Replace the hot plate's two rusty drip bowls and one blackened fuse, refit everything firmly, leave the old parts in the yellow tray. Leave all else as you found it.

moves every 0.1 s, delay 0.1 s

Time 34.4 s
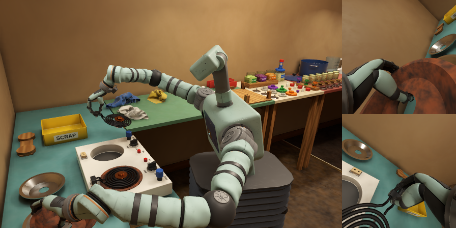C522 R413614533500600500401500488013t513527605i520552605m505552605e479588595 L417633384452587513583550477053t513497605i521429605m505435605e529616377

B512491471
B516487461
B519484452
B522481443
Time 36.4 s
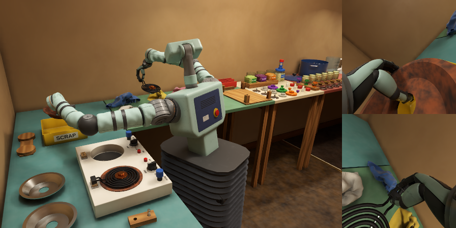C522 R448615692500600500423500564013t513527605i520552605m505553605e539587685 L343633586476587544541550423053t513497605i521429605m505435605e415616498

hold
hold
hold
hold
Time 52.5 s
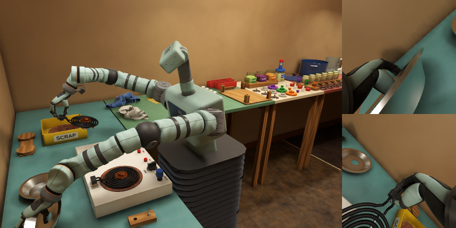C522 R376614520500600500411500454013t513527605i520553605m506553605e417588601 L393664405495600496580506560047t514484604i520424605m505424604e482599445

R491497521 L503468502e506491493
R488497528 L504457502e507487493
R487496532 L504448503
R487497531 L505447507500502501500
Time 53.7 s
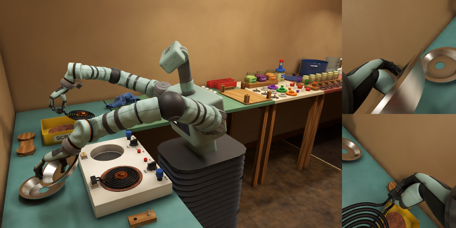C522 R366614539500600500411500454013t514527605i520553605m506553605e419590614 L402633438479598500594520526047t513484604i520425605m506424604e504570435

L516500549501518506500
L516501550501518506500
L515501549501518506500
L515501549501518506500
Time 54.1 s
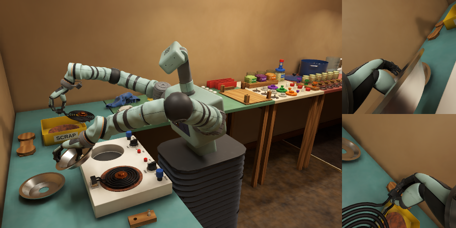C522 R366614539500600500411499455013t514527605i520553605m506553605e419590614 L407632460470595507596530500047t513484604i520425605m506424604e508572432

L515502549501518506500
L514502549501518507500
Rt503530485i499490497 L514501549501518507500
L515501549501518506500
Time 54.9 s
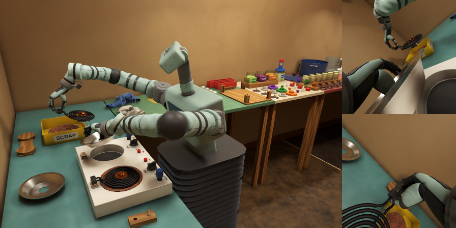C522 R366614538500600500411500455013t513527604i521553605m506553605e419590614 L418633504461588526575547454047t513484604i520425605m506424604e500587430

L507516523501508503500
L504516508
L503510502
L502502500500501500500
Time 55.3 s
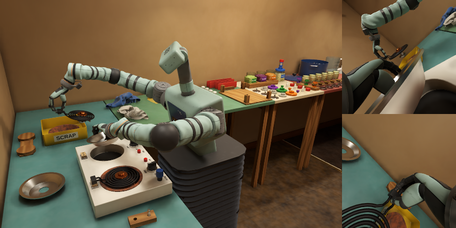C522 R366615539500600500411500455013t513527604i521553605m506553605e419590614 L420640513460587530568550447047t513484604i520425605m506424604e497595430

hold
hold
hold
hold
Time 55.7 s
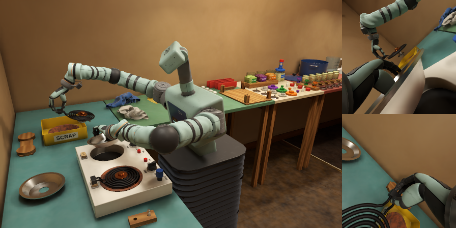C522 R366615539500600500411500455013t513527604i521553605m506553605e419590614 L420641513460587531568550446047t513484604i520425605m506424604e497596430

L502498500
hold
R503497499
R503497498
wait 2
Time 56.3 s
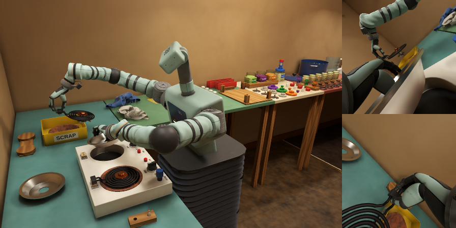C522 R366614538500600500411500455013t513527604i521553605m506553605e419590614 L420641513460587531568550446047t513484604i520425605m506424604e497596430

hold
hold
hold
L502506500
L501514500
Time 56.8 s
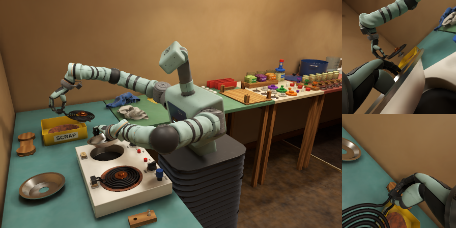C522 R366614538500600500411500455013t513527604i521553605m506553605e419590614 L420642513460587531568550446047t513484604i520425605m506424604e497597430

L501518500
L502520500e497518501
L502518500
L502514500t498482496i500508501m500509500
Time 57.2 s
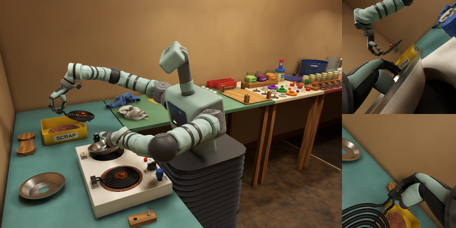C522 R366614538500600500411500455013t513527604i521553605m506553605e419590614 L420650513460587531568550446047t513484604i520425605m506424604e496603430

L502507500t499494499i500503500m500503500
Lt500501500i500499500m500499500
Lt500501500i500499500
Lt500501500i500498500m500497500
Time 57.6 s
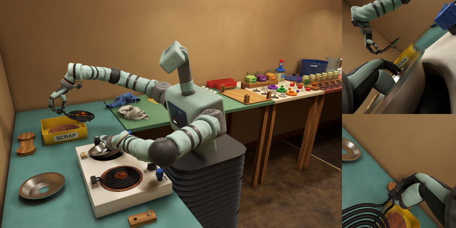C522 R366614538500600500411500455013t513527604i521553605m506553605e419590614 L420653513460587531568550446051t513486604i520423605m506424604e496607429

Lt500501500i500498500m500497500
Lt500507500i500495500m500494500
Lt500517500i500491500m500492501
Lt500518499i500492499m500495500
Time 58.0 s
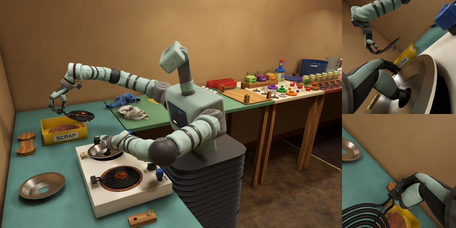C522 R366614538500600500411500455013t513527604i521553605m506553605e419590614 L420653513460587531568550446060t513491604i520418605m506419605e496607429

Lt500511500i500497500m500499501
Lt500502500i500503500m500503500
Lt500497500i500505500m500504500
Lt500497500i500505500
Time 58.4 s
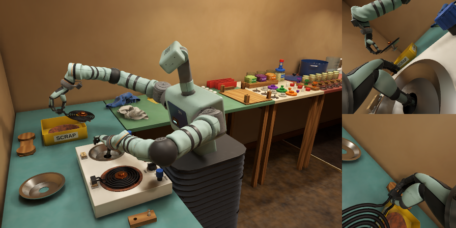C522 R366614538500600500411500455013t513527604i521553605m506553605e419590614 L420653513460587531568550446074t513503604i520416605m506418605e496607430

Li500503500
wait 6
L501499499
hold
L502498499
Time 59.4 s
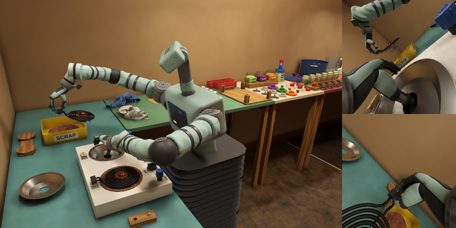C522 R366614538500600500411500455013t513527604i521553605m506553605e419590614 L420653512460587531568550446071t513502604i520419605m506419605e496607429

hold
hold
L504491498
R502497499 L507483495
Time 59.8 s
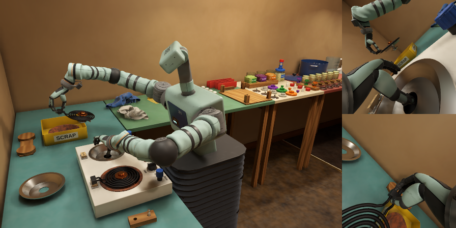C522 R366614538500600500411500455013t513527604i521553605m506553605e419590614 L421652512460587531568550446071t513502604i520419605m506419605e497606429

R507497495501500499500 L509476494
R513498488501500498500 L510470493
R521499478501500497500 L510466487499499498500
R528500469502500497500 L509466479498498497500
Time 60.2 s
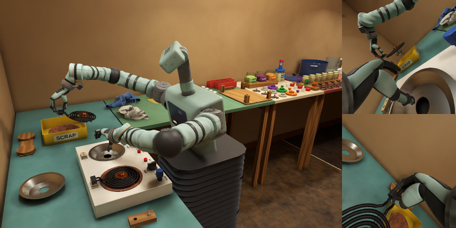C522 R371615533502600501411502454013t513527604i521552605m506553605e418589610 L424640508461587530569549446071t513502604i520419605m506419605e502593427

R533500465502500497500 L512477466497496495500
R536500462502500496500 L516491455495495492500
R536500462502500496500 L517498450494495491500
R535501462502500496500t505530485i498490497 L516499449494495491500
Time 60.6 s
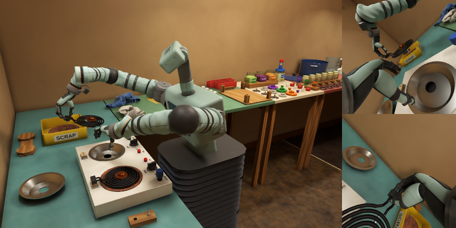C522 R386616516506600504411507455013t513527604i521553605m506553605e417586598 L430635490468592522577538449070t513502604i520419605m506419605e515572428

R535501463501500496500 L516498452494494492500
R534502464501500496500 L514498456494494493500
R532509466502500497500 L511498466495496494500e506474520
R529518469501500497500 L508498478497498495500e504490508
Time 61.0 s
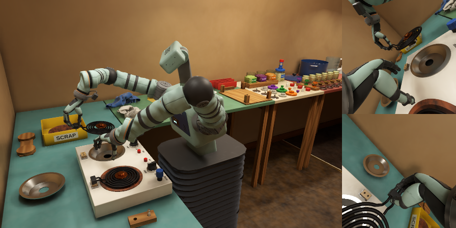C522 R399618502510599505411511455013t514527605i520553606m506553605e418583586 L436634472475596514583528452070t513502604i520419605m506419605e522558435

R520529479 L504500489498499497500
R510535490500500498500
R504530498
R502518502 L501498502
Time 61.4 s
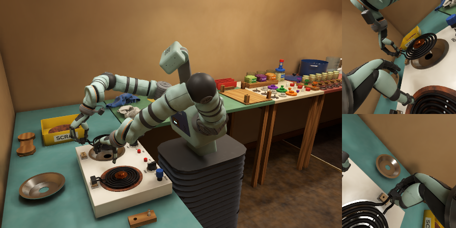C522 R406633493512599506412514455013t514528604i520553606m506553605e418590577 L437635467479597512585525453070t513502604i520419605m506419605e524555437

R501507502
hold
R501498501
hold
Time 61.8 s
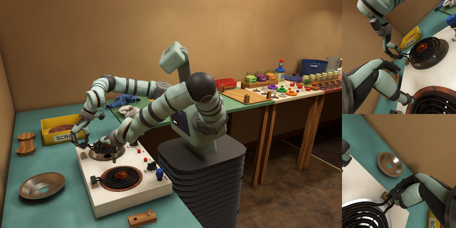C522 R406636493512599506412514455013t514528604i520553606m506553605e417591577 L437634467479597512585524453070t513502604i520419605m506419605e524555437

hold
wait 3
R501497502 L501499502
hold
R500497502
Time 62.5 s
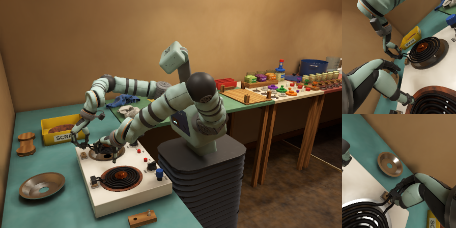C522 R406636494512599506412514455013t514528604i520553606m506553605e417591577 L437635468479597512585524453070t513502604i520419605m506419605e524555437

hold
hold
hold
hold
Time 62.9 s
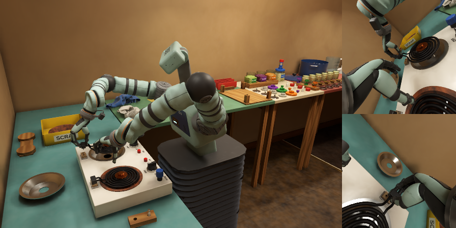C522 R406636494512599506412514455013t514528604i520553606m506553605e417591577 L437635468479597512585524453070t513502604i520419605m506419605e524555437

R501499502499499500500
R501500502498498501500t502529485i498489497
R500501503497498502500
R501502503496498502500
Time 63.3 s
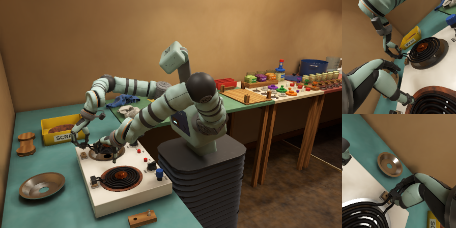C522 R406636494510599504412511453013t514528604i520553606m506553605e417592579 L437635468479597512585524453070t513502604i520419605m506419605e524555437

R501504503497498502500
R500506502
R501507501 L501498501
R501506500
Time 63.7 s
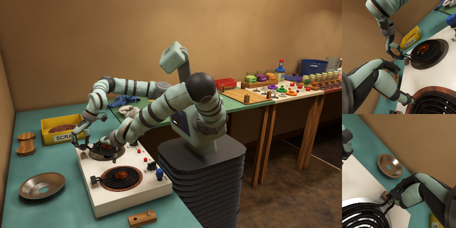C522 R405640495507600500413507451013t513528604i520553606m506553605e416595581 L437635468479597512585524453070t513502604i520419605m506419605e524555437

R501503501
hold
hold
Ri498487496
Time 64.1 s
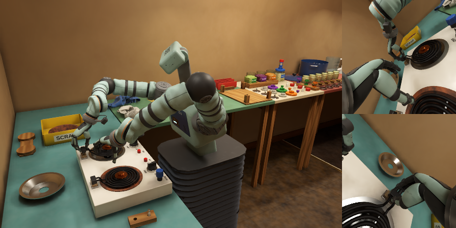C522 R406641495508600500413507451013t513529604i520554606m506554606e416596581 L437635468479597512585524453070t513502604i520419605m506419605e524555437

hold
R501498501500500500500
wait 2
R501492501
R501488501499501500500
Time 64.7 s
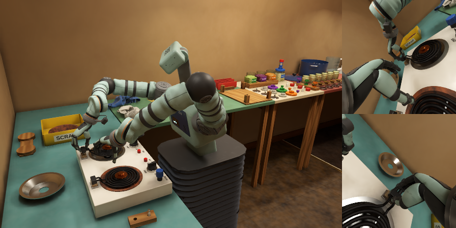C522 R406641495507600500413507451013t513529604i520554606m506554606e416595581 L437635468479597512585524453070t513502604i520419605m506419605e524555437

R502491500498503502500
R502497500498504503500
R502503500
R501506501
